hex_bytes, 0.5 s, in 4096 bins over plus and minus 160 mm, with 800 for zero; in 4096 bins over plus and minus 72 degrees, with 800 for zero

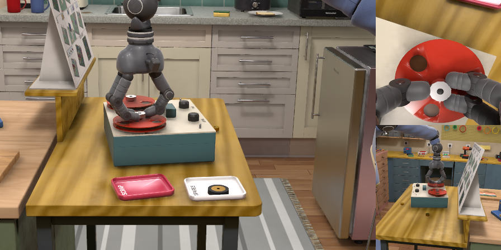R -103 411 1410, 0 100 0, -90 0 -43, 16, tips 0 -21 158, 15 18 160, -15 18 160. Base. Camera 512, 1 29 96, 100 -2 0

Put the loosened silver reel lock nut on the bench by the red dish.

7E880B8017FB803244FEA8008147F48007EA7F48007E17EE800800800
